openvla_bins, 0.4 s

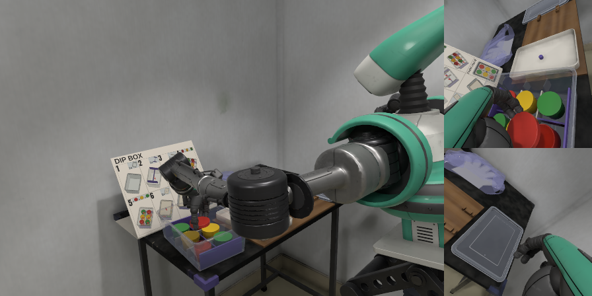R 578 3 1277, 5 97 25, -66 -16 74, 66, tips 15 6 125, 24 88 126, 6 87 126, -10 40 66, -22 39 60. L -65 210 913, 6 97 25, -24 26 -94, 54, tips 15 -12 124, 24 -81 125, 6 -81 125, -10 -43 56, -22 -41 50. Base. Camera 1341, -5 -97 -24

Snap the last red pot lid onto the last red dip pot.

128 128 128 128 128 128 176 128 128 128 128 128 128 128 128 128 128 128 128 128 128 128 131 161 136 128 128 128 104 128 128 128 128 128 128 128 128 128 128 128 128 128 128 128 128 128 128
